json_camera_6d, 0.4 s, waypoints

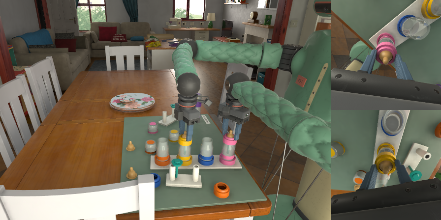R 79 98 944, -2 91 41, 45 37 -81, 43. L 259 97 951, -1 92 40, -66 -31 68, 44. Base. Camera 1393, 1 -91 -40
{"right": {"position": [0.079, 0.098, 0.944], "rotation": [0.893, -0.172, 0.417, 0.451, 0.372, -0.811], "gripper": 0.043}, "left": {"position": [0.259, 0.097, 0.951], "rotation": [-0.747, 0.259, -0.612, -0.665, -0.306, 0.682], "gripper": 0.044}, "base": [0.000, 0.000, 0.000]}

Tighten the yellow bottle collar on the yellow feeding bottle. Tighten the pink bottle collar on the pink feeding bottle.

{"right": {"position": [0.079, 0.107, 0.948], "rotation": [0.973, 0.103, -0.207, -0.231, 0.392, -0.890], "gripper": 0.034}, "left": {"position": [0.259, 0.101, 0.953], "rotation": [-0.759, 0.256, -0.599, -0.651, -0.315, 0.690], "gripper": 0.035}, "base": [0.000, 0.000, 0.000]}
